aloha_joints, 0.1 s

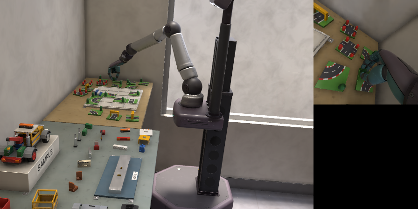R joints 45 33 9 85 24 32 -46, 566 -319 32, 0 0 -100, 99 -17 0, 8, tips 16 35 124, 24 58 125, 6 59 126, -10 41 61, -21 40 56. Torso joints 493. Base. Camera 197 1762 623, 3 -94 -34, -100 -6 6
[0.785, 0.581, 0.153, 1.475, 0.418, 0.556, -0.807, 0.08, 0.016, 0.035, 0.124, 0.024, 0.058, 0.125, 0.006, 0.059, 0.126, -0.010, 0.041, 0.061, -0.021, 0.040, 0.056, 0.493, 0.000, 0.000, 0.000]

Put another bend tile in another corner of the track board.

[0.789, 0.514, 0.161, 1.466, 0.411, 0.645, -0.808, 0.00, 0.015, 0.039, 0.123, 0.023, 0.058, 0.124, 0.006, 0.057, 0.124, -0.010, 0.041, 0.061, -0.021, 0.040, 0.055, 0.493, 0.000, 0.000, 0.000]
